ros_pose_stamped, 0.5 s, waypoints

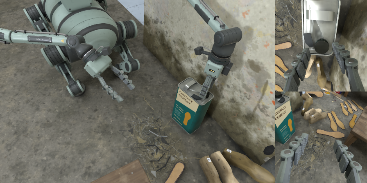R 552 -17 324, 75 35 -56, 42 -91 0, 60. L 680 278 292, 0 0 -100, -41 91 0, 52. Camera 992 -207 915, -55 31 -78, 50 87 -1
right_pose: {position: {x: 0.5521, y: -0.0166, z: 0.3243}, orientation: {x: -0.862, y: -0.192, z: -0.458, w: 0.102}}
right_gripper: {position: 0.0598}
left_pose: {position: {x: 0.6795, y: 0.2778, z: 0.2921}, orientation: {x: 0.208, y: -0.978, z: 0.001, w: 0.000}}
left_gripper: {position: 0.0519}

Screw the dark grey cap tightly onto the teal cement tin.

right_pose: {position: {x: 0.5517, y: -0.0161, z: 0.3239}, orientation: {x: -0.863, y: -0.190, z: -0.458, w: 0.101}}
left_pose: {position: {x: 0.6798, y: 0.2039, z: 0.3532}, orientation: {x: 0.209, y: -0.978, z: -0.001, w: -0.001}}
left_gripper: {position: 0.0598}
